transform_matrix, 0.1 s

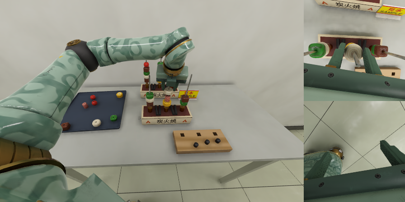R 368 -434 598, 0 0 -100, 0 -100 0, 110. L 558 166 1011, 36 15 -92, 38 -93 -1, 41. Base. Head 30 42. Camera 183 42 1278, 64 37 -67, 50 -87 0
right matrix: 1.000 0.001 -0.001 0.368 0.001 -1.000 -0.001 -0.434 -0.001 0.001 -1.000 0.598; gripper: 0.110
left matrix: 0.852 0.377 0.364 0.558 0.345 -0.926 0.154 0.166 0.395 -0.006 -0.919 1.011; gripper: 0.041
base: 0.000 0.000 0.000
head: 0.521 0.732

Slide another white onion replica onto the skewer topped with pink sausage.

right matrix: 1.000 0.001 0.000 0.368 0.001 -1.000 -0.001 -0.434 0.000 0.001 -1.000 0.597
left matrix: 0.852 0.376 0.364 0.558 0.343 -0.926 0.155 0.167 0.395 -0.007 -0.919 0.996; gripper: 0.037
